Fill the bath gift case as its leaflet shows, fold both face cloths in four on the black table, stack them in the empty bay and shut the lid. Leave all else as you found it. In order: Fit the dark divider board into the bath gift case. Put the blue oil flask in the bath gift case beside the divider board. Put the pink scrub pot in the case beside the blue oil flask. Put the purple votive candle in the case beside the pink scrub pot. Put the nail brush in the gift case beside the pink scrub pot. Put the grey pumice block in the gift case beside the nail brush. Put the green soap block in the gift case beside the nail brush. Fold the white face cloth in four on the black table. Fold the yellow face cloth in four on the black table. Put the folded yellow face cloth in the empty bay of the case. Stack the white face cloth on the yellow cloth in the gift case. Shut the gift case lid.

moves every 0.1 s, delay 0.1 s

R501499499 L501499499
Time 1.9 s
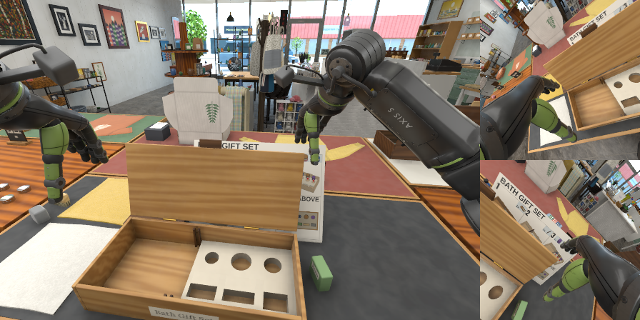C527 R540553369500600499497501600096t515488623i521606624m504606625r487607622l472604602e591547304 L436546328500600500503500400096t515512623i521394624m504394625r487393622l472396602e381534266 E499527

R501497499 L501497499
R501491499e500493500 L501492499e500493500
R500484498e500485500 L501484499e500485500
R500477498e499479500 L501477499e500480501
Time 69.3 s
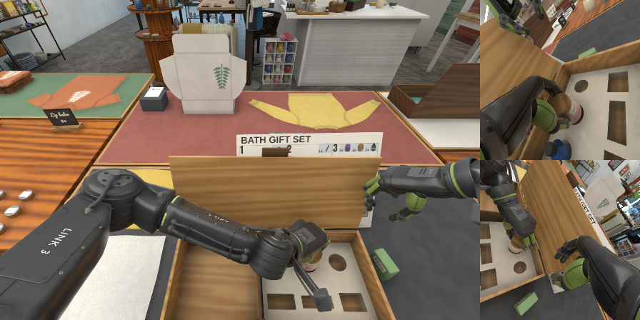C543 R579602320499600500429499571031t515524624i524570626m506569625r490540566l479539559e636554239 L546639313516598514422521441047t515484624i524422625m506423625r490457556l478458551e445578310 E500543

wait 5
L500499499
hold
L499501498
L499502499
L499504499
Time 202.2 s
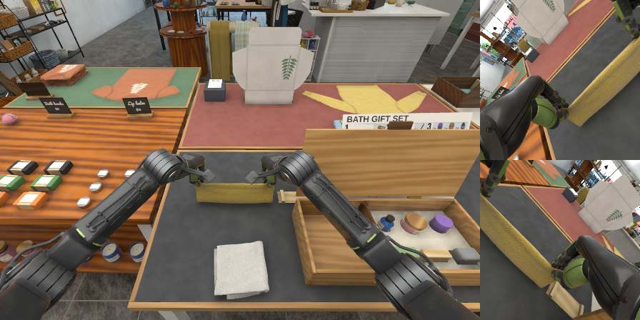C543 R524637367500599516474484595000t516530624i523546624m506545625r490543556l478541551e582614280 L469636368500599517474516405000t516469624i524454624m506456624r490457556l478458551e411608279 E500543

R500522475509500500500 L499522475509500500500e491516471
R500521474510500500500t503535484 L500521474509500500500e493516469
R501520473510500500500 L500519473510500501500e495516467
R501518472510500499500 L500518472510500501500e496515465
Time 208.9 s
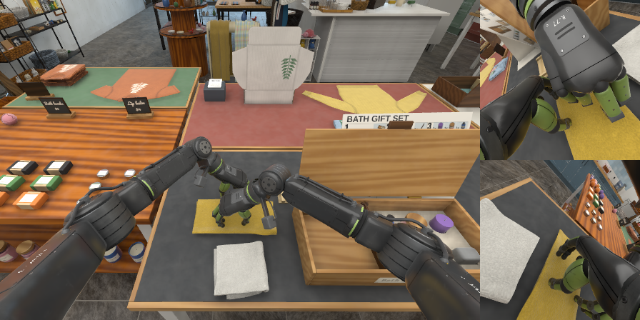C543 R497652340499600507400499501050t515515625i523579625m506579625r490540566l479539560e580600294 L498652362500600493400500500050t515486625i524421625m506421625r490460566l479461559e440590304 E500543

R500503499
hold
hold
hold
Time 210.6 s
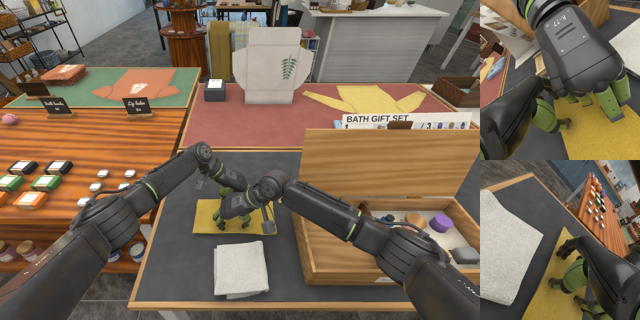C543 R497655341499600507400499501050t515514624i524579625m506579625r490540566l479539560e580601294 L498655363500600493400500500051t515486624i523421625m506421625r490460566l479461559e441591304 E500543

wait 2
Rt500505500i500495500m500495500 Lt500495500i500505500m500505500
hold
R500502499 Lt500495501
Rt500504500i500495500m500495500 L499502498t500495500i500505500m500505500
R501503499i500495500m500495500 Lt500496500i500505500m500505500
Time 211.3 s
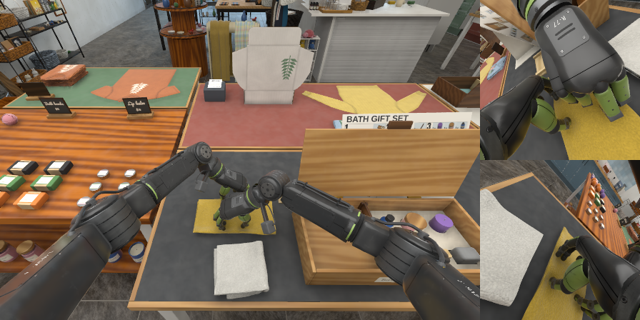C543 R496655341499600507400499501044t515517624i524576625m506575625r490540566l479539560e580601294 L498655363500600493400500500045t515484624i524425625m506424625r490460566l479461559e441591304 E500543

Rt500504500i500495500m500495500 Lt500495500i500505500
Rt500504500i500494500m500495500 Li500505500m500505500
Rt500505500i500494500m500495500 Lt500495500i500506500m500505500
Ri500494500m500495500 Lt500495500i500506500m500505500
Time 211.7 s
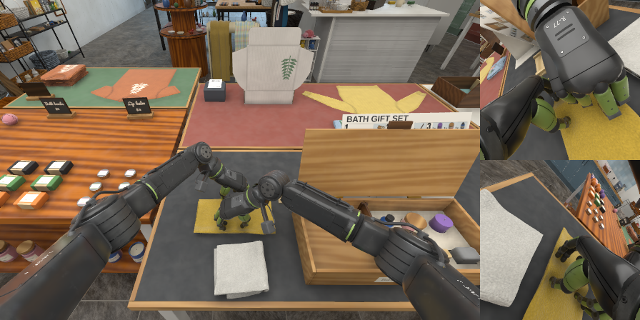C543 R496655341499600508400499501039t515518624i524574626m506570625r490540566l479539560e580602294 L498654363500600494400500500039t515482625i524429626m506427625r490460566l479461559e441591304 E500543

Rt500499500i500493499m500495500 Lt500494500i500506500m500505500
Rt500499500i500492499m500494500 Lt500494500i500507500m500505500
Rm500494499 Lt500494500i500507500m500505500
Ri499494500m500494500 Lt500493499i500508499m500505500
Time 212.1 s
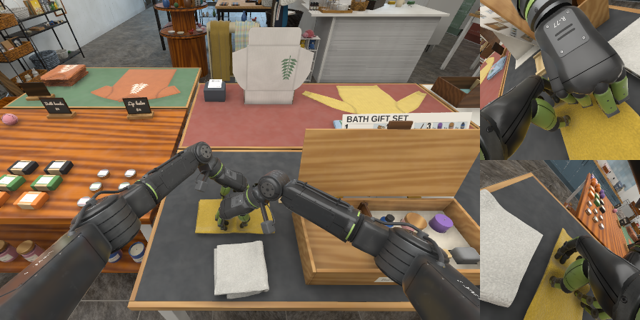C543 R496655341498600508400498501034t515518624i524568626m507565626r490540566l479539560e580602294 L498654363500600494400500500031t515479625i524435626m506432625r490460566l479461559e441591304 E500543

Ri499494500m500494500 Lt500493499i500508499m500505500
Ri500494500m500494500 Lt500493499i500508499m500505500
R502503499i500493499m500493499 Lt500494500i499507500m500505500
Ri500492499m500493499 Li499507500m500505500
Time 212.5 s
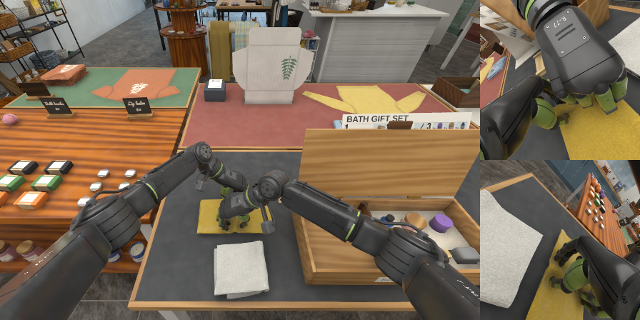C543 R496654341498600508400498501029t515518624i524564626m507560626r490540566l479539560e579602294 L498654363500600494400500500020t515474624i524443626m507436625r490460566l479461559e441591304 E500543

Ri500493499m500493499 Lt500494500i499508499m500506500
Ri500494499m500494499 L499503499t499493500i500509498m500506500
Ri500494500m499494499 Lt499492499m500506499
Rm499494499 Lt499495499i499504499m500502499
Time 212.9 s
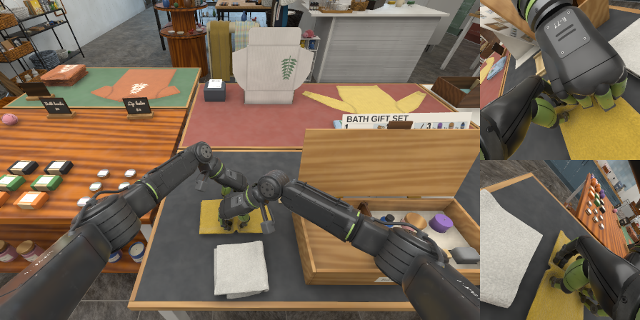C543 R496655341499600508400499501022t515518624i524557625m507553626r490540566l479539560e579602294 L498654363501600493400501500013t516472626i525448626m507441626r490460566l479461559e442590304 E500543

Ri499495500m500494500 L498503498t501481494i496510496m499509496r500499499l500500499
Ri499493499 Lt502468488i494516493m498515493r500500497l500500498
Rm500496499 L499502498t504460481i493521490m498519490l501500497
R503504499i500493498 Lt504463483i493521490m499515492r500500497
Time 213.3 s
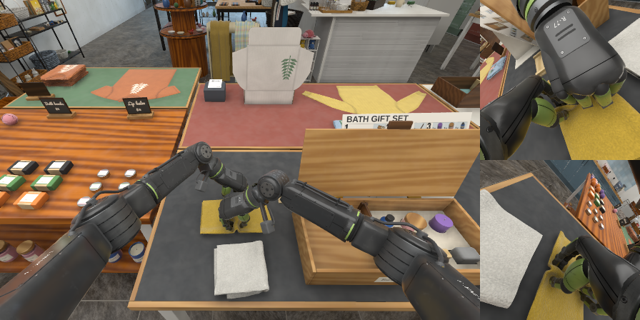C543 R496654341499600508400498501018t515518624i524552626m507549626r490540566l479539560e579601294 L498654363500600493400500500005t516467624i523449626m506446624r490460564l479461558e441591304 E500543

Rt501518497i498493497m498492496r500500499l500500499 Lr500500497l501499497
Rt503532492i496488494m498486492r500500497l500500497 L500502499r500500497
Rt504541486i495485492m497482489 Lt503463482m498514492r500500497l500500498
Ri495485493r500500497 Lr500500497l500500498
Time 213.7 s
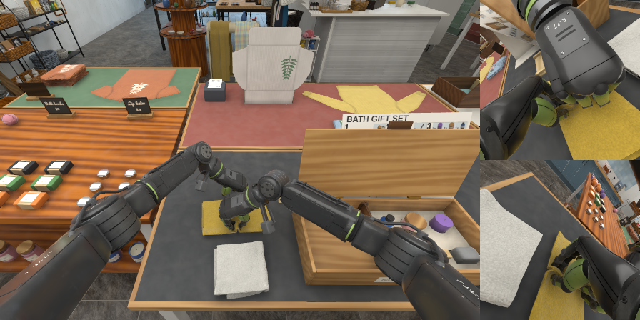C543 R496655341499600508400499501006t514525624i523547624m505545625r490540564l479540558e579602294 L498654363500600493400500500004t517467624i525449626m507447624r490460560l479460555e441590304 E500543

Rt505536486i495484493r500500497l501500498 Lm498515492l500500498
Ri495484492l501501498 Lr500499498l500499498
Rt505537485i494484492r500500497l501501498 Lt503462482
Rt505538484m497485489r500500497l500500498 Ll500499499
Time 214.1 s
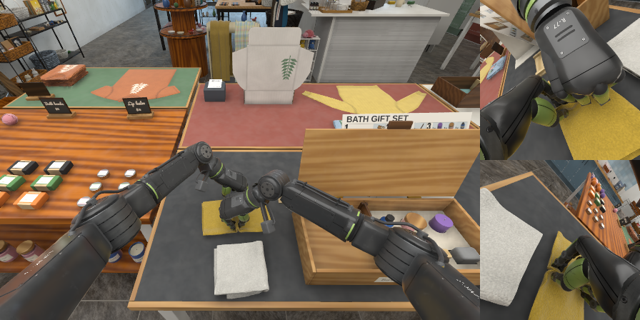C543 R496655342499600508400499501004t515527624i523545624m506545625r490540561l479540555e579601294 L498654363500600493400500500003t516467624i525449626m506448624r491460558l479460552e441590304 E500543

R501502498l500500498 Lr499499499l500499499
R501499497t505538484r500501497l500500498 L499499498
R501494497l500501498 L499494498r499499499l500499499
R500485497499500499500 L499485499r500499499
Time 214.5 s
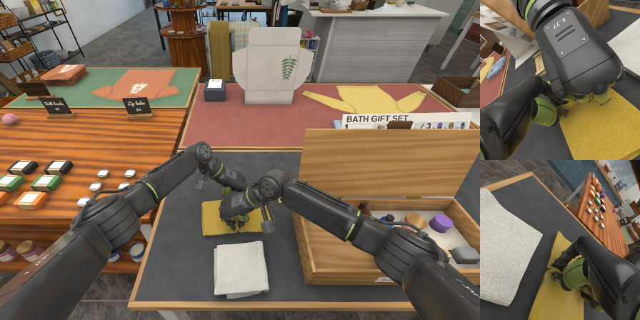C543 R497654341499600508400499501003t515527624i523545624m506545625r491541558l479540553e580601294 L498654362500600493400500500003t517466624i525449626m506448624r490459557l478459551e440590304 E500543

R498477497r499501499 L497476499r500498499
R491474497l500501499 L490472499
R483474497500499499500r499501499 L481473499m498515491
R475477498r500501499 L473476500
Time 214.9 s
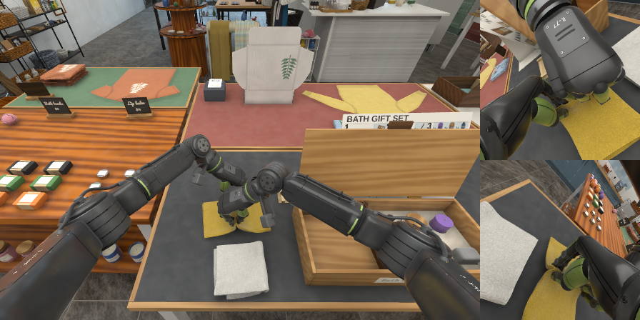C543 R494645341500600507400500501003t515528624i523545624m506546625r490542557l478542551e578597297 L495645362500600493400500500003t517466624i525449626m506448624r490457556l478458551e433588304 E500543

R469480498r500502499 L468479500
R467482498 L466480500
R467482498 L466481500
R468482497 L467481500e480488498
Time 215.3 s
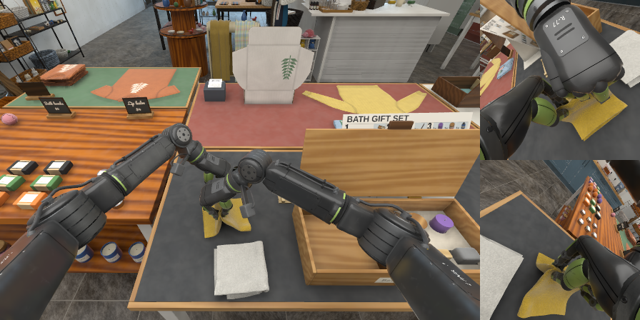C543 R482637340501600507400501500003t515528624i523545624m506546625r490543556l478542551e568594301 L482637362500600493400500500003t517466624i525449626m507448624r490457556l478458551e423586302 E500543

R468481497 L468480500
R468481497 L467480500
R468482497 L467481500
R468482497e471483508 L467480501
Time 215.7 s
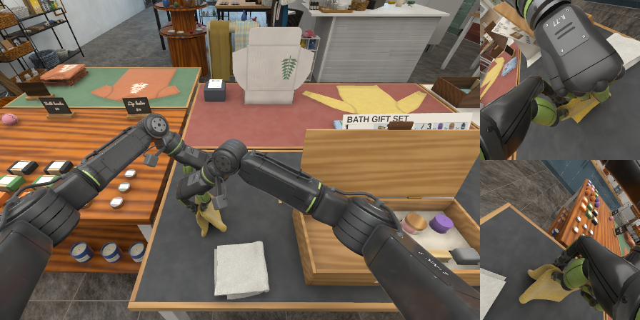C543 R468629340501600507400501500003t514528624i523545624m506546625r490543556l478542551e555590305 L468629362500600493400500500003t517466624i526449626m507448624r490457556l478458551e414582300 E500543

R470483497500499501500e476478508 L470482500500500501500
R484493497500499504500e490490504 L482492500500500503500
R499504498500500506500 L496502501501500505500
R514515498499500507500t505537484 L511512501500500507500
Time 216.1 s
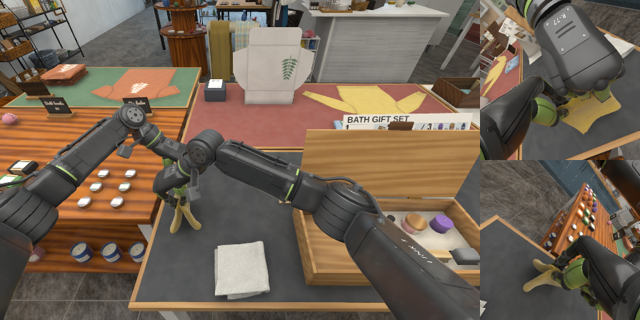C543 R458625340498600507400498499003t514528624i523546624m506546625r490543556l478542551e552586306 L458625362498600493400498500003t517466624i526449626m507448624r490457556l478458551e411579299 E500543

R522520498499500507500 L521517500500500508500
R525522497500500507500 L525521500501500508500
R525522497500500507500 L525521500501500507500t503462481
R525522497500500507500 L524521500501500507500
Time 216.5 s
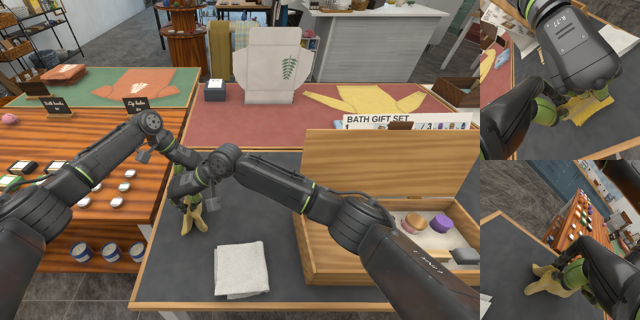C543 R466633340488599507401488499003t514529624i524546624m507546625r490543556l478542551e562594302 L465634362487599493401487499003t517466625i526449626m507448624r490457556l478458551e418582301 E500543

R525522497499500507500 L524521500501500507500
R527521497499500508500 L526519500501500507500
R529520498500500508500 L528518501501500508500
R530519498500500508500 L529516500501500508500
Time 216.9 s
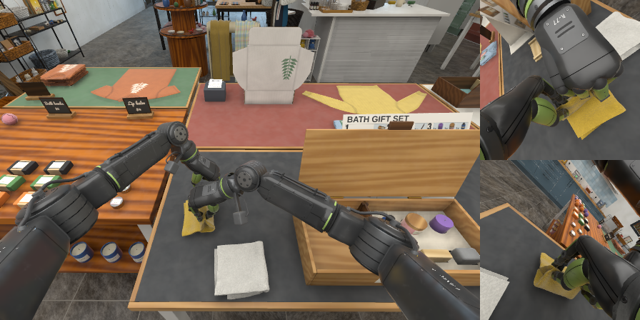C543 R476643340477597507403477499002t514529624i524546624m507547626r490543556l478542551e573602295 L476643362477597492403477499003t517467625i525449626m507448624r490457556l478458551e429584305 E500543

R530517497499500507500 L529515500501500508500
R529514497499500506500 L528512500501501507500
R527511497500500504500 L526509500501500505500
R524508497500500502500 L523506500t503461481
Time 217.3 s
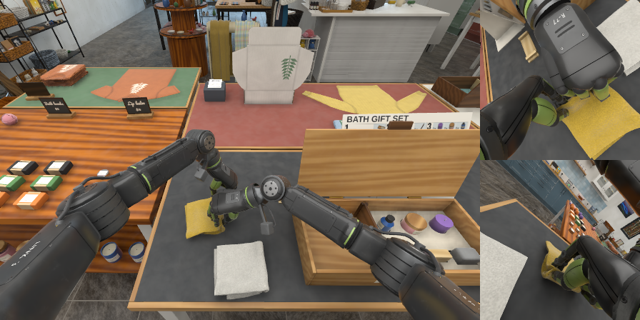C543 R487649340468594507405468500002t514530624i524546624m507547626r490543556l478542551e581607288 L487649362467594493406467500003t517467625i525449626m507449624r490457556l478458551e442584307 E500543

R521505498 L520503500
R515503498 L515501501
R510502498 L509500501
R505501497 L504499500
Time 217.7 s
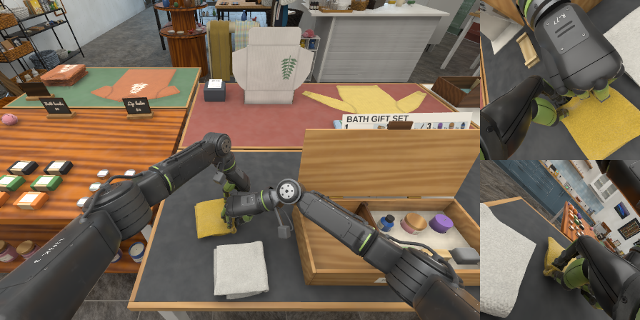C543 R495651340466594507406466499002t514530624i524546624m507547626r490543556l478542551e585607285 L495651362466594492406466499003t517467625i525449626m507449624r490457556l478458551e449584307 E500543

hold
hold
hold
R500499499500500500500 L499499498500500500500
hold
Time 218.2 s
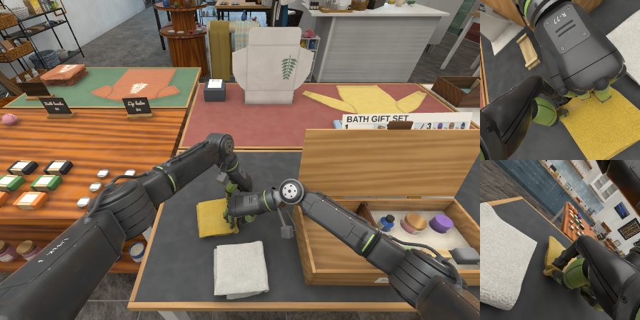C543 R496651340466594507406466499002t514530624i524547624m507547626r490543556l478542551e585607285 L496652362466594493406466499003t517467625i525449626m507449624r490457556l478458551e450584307 E500543

hold
hold
R500499499
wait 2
L499499498
hold
Rt505532487i495487493m498487490r500499501l500500501 Lt503465484i493517492m498511493r500500501l500500501
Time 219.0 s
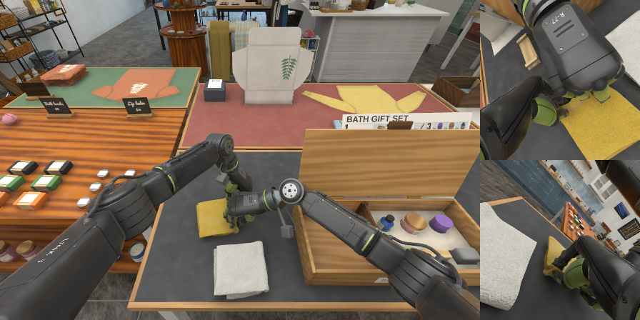C543 R496651341466594507406466499002t514530624i524547624m507547626r490543556l478542551e585607285 L496652362466594493406466499003t517467625i525449626m507449624r490457556l478458551e449584307 E500543

Rt503516495i499502500m499502497r500498503 Lt500483493i497502498m499498498r500501502l500500503
Rt501496500i501519501m500519500r500497508l501499504 Lt499506499i500485500m499483501r500501505l501502507
Rt501488501i502524500m500522500r500499505l501498505 Lt498514500i499482500m498481502r500502505l501502504
Rt501485502i500523499m500522500r500499503 Lt498518500i498479498m498480501l500501503
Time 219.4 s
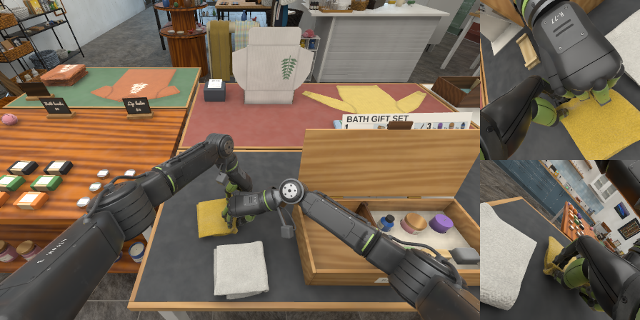C543 R496651340466594507406466499012t514531623i524558626m506558625r490541561l478541553e585607285 L496652362466594493406466499012t516467623i525441626m507439624r490458559l478460555e449584307 E500543

Rt501488501i499515499r500500502 Lm499489501r500500502l500500502
Rt500496500i499505500m500506500l500500502 Lt500504500i499493499m500496500r500500502
Rt500501500i499499500m500501500r500500502 Li500499500r500500502
Rm500499500r500500502l500500502 Li500501501r500500502l500500501
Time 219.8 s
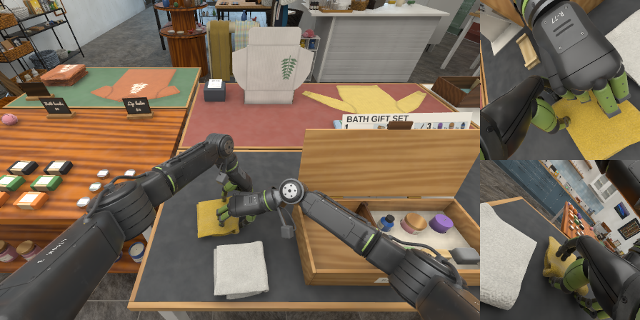C543 R496651340466594507406466499043t515518624i524576625m506575625r490540564l479540557e585607285 L496652362466594493406466499042t515482624i524424625m507425625r490459563l478460558e449584307 E500543

Rr500500502 Li500501501m500501500r500500502
R499498499 L500496499
R500496498l500499501 L499492501r500501501l501500501
R500490497 L499485501r500501501
R500483498 L499479499l501501501
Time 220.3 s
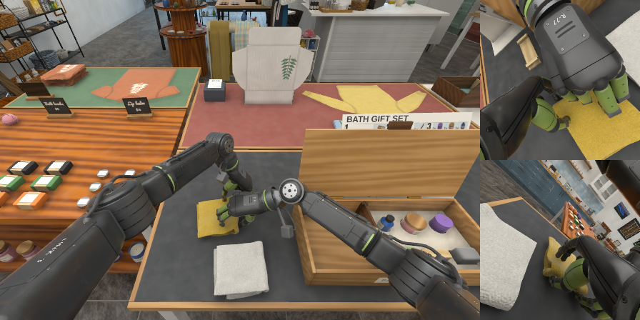C543 R496650340466594507406466499040t515519625i523574625m506574625r490540566l478539559e586607285 L496650363466594493406466499041t515481624i524425626m507426625r490459565l478460559e449583307 E500543

R501476499500500498500 L493474498500501498500
R503469499500500493500 L480471498500501493500
R503470502499500490500 L469470496501498490500
R501476507498500490500 L462471490501495490500
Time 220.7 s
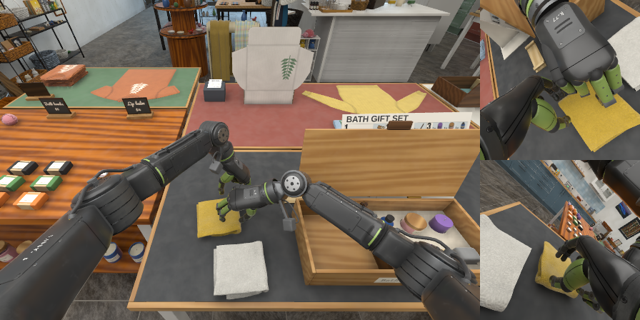C543 R497638341474596507403474500040t515519625i523574625m506574625r490540566l478539559e588600290 L489637362474596494403474498041t515481624i524425626m507426625r490460566l479461560e435582307 E500543

R499484509498500492500 L460473483501492492500
R499491509498500495500 L458476475502488495500e440501477
R499496507498499498500 L459477471502485496500
R499498505499499499500 L459477469502485496500
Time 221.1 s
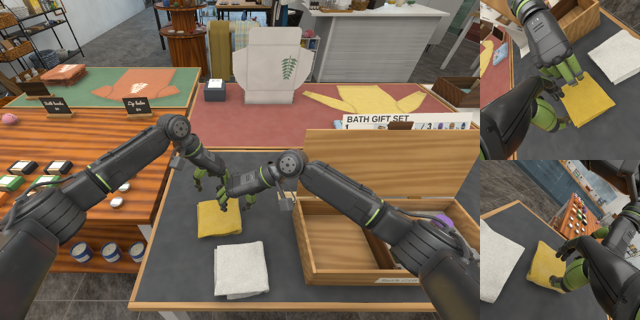C543 R498634344482598504402482500040t515519625i523574625m506574625r490540566l478539559e585596295 L474628354483598494403482484041t515481624i524425626m507426625r490460566l479461560e409583296 E500543

R500499505499500499500 L459478469502485497500
R500499505499500498500 L459478470502485497500
R500499506 L459478470502485496500
R500499506499500499500 L459479470502485496500
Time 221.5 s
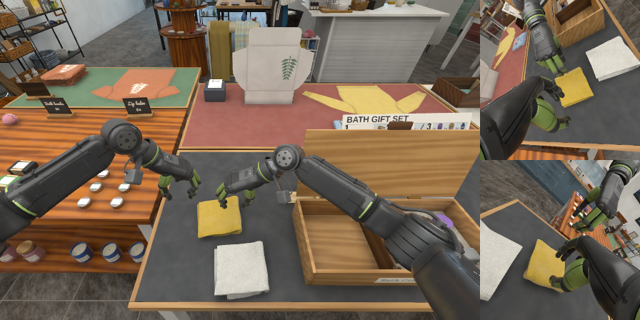C543 R498634347485599502401485500040t515519625i523574625m506574625r490540566l478539559e582594297 L456618342490599495408489462041t515481624i524425626m507426625r490460566l479461560e388580279 E500543

R500499505499500499500 L460478470502485497500
R500498505499500499500 L460478470502485497500
R500499504 L461478470502485497500
R500499502 L462479471502486497500
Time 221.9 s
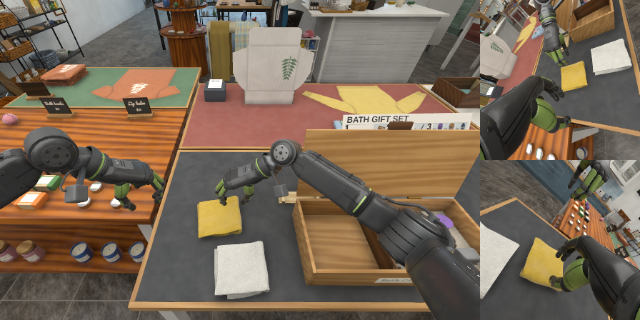C543 R498634350486599500401486500040t515519625i523574625m506574625r490540566l478539559e580593299 L438609329496600498419496441041t515481624i524425626m507426625r490460566l479461560e373568256 E500543

R501499501500500500500 L468482476502488497500
L479488484501492498500
L489493491500496499500
R501499500 L496497497500498500500
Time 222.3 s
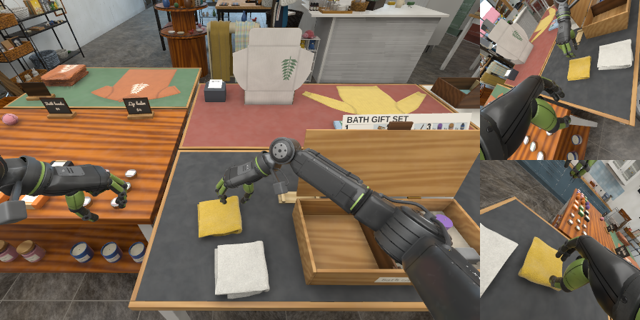C543 R498634351486599500401486500040t515519625i523574625m506574625r490540566l478539559e580593300 L427603321500600500429500430041t515481624i524425626m507426625r490460566l479461560e369555241 E500543

hold
L501499499
hold
hold
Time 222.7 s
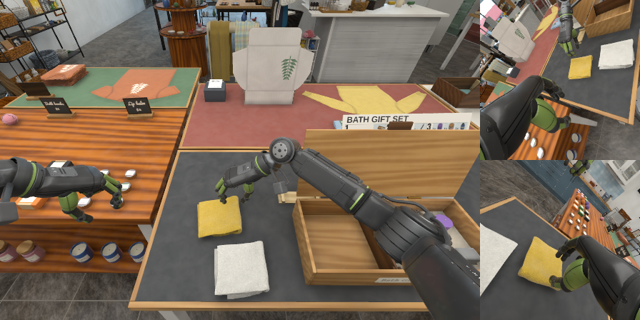C543 R497634351486599500401486500040t515519625i523574625m506574625r490540566l478539559e580593300 L426603320500600500430500429041t515481624i524425626m507426625r490460566l479461560e369555240 E500543

hold
R502499498 L502499499
hold
hold
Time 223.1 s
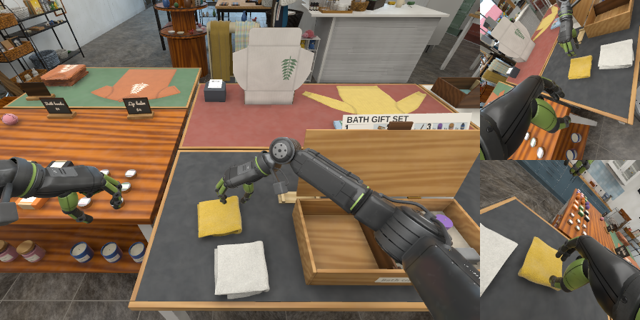C543 R498634350486599500401486500040t515519625i523574625m506574625r490540566l478539559e580593299 L426603320500600500430500429041t515481624i524425626m507426625r490460566l479461560e369555240 E500543

hold
R501502499500498500500t500495500i500505500m500505500
R502507500500497500500
R502516501500495500500
R503523502500493500500
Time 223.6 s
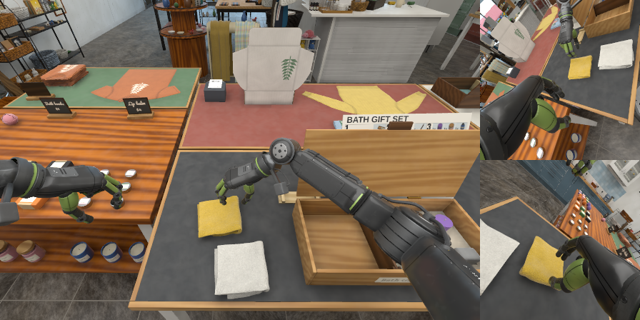C543 R498636351486599499401486497048t515516625i523578625m506579625r490540566l478539559e578594300 L426603320500600500430500429041t515481624i524425626m507426625r490460566l479461560e369555240 E500543

R503525501500493500500
R503524500500495500500
R502519500500497500500
R502515500
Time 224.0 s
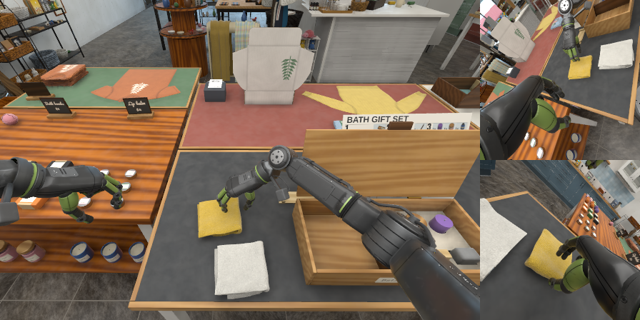C543 R499647351486599497402486488050t515515625i523579625m506579625r490540566l478539559e573597299 L426603320500600500430500429041t515481624i524425626m507426625r490460566l479461560e369555240 E500543

R501510499
R501505499501500500500
R501501499
R501500499
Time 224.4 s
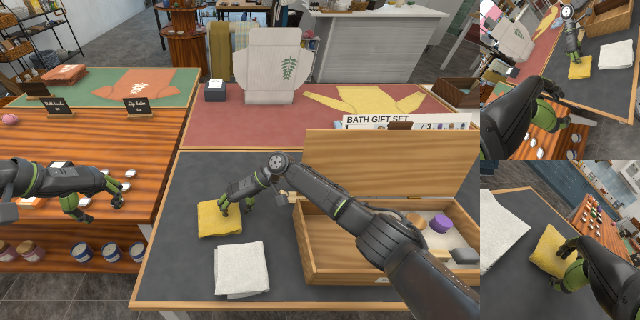C543 R499651351486599498402486487050t515515625i523579625m506579625r490540566l478539559e572598299 L426603320500600500430500429041t515481624i524425626m507426625r490460566l479461560e369555240 E500543

hold
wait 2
R501500499
R501501499
R500501499
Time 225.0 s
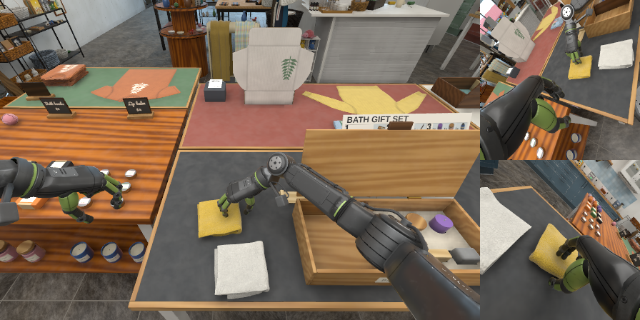C543 R499652351487599498402486487050t515515625i523579625m506579625r490540566l478539559e572598299 L426603320500600500430500429041t515481624i524425626m507426625r490460566l479461560e369555240 E500543

R500501499
R501502499
R501502499
R500501499
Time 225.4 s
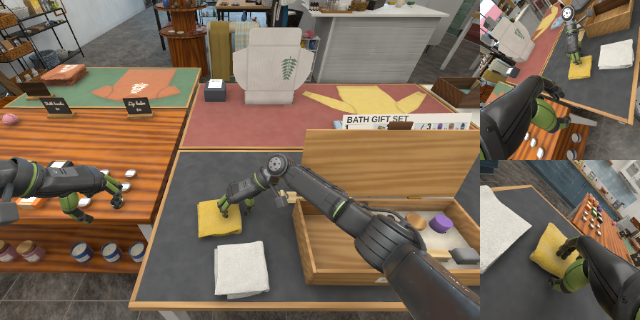C543 R499653351487599498402486487050t515515625i523579625m506579625r490540566l478539559e571599298 L426603320500600500430500429041t515481624i524425626m507426625r490460566l479461560e369555240 E500543

R500501499
hold
R501500499
hold
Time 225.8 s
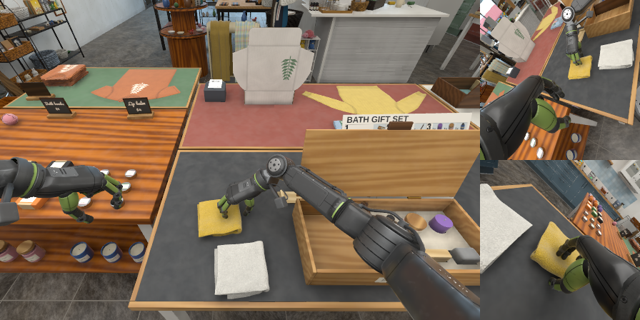C543 R499654352486599498402486487050t515514625i524579626m506579625r490540566l478539559e571599298 L426603320500600500430500429041t515481624i524425626m507426625r490460566l479461560e369555240 E500543

Ri501501501
hold
R500500499
R500501499m500501501
Ri500501500
R501501498
hold
